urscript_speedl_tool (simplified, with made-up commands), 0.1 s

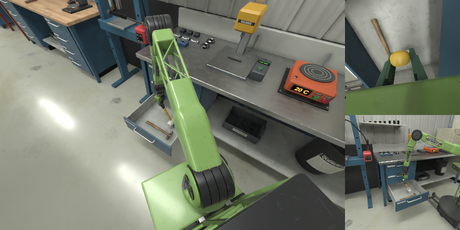R -105 996 876, -2 100 7, 58 -5 81, 33. Base. Camera 1256, 0 80 60, 100 0 0

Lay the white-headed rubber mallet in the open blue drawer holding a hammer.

speedl(in_tool([-0.001, -0.002, 0.040, 0.00, 0.00, 0.00]), a=5)
rq_move(198)
set_base([0.000, 0.000, 0.00])
